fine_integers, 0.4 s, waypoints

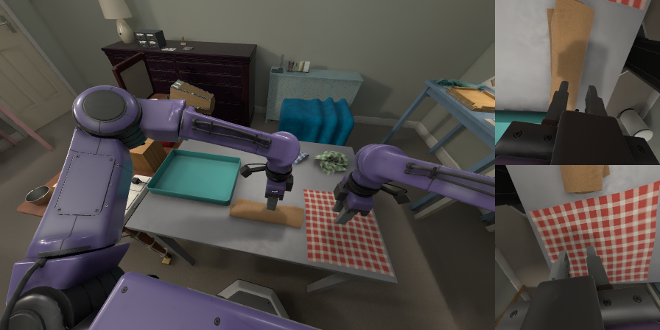R 405 -203 115, -12 0 -99, 99 3 -12, 29. L 401 5 115, -12 0 -99, -99 -4 12, 30. Base. Camera 126 18 589, 64 15 -75, 23 -97 0
40478,-20298,11527,-21182,-21925,1278,2920,40088,462,11461,21989,-21176,-1371,2962,0,0,0

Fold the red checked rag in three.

35820,-27796,10462,-21466,-22460,464,2920,35372,-9786,10464,22467,-21453,-566,2962,2,0,0
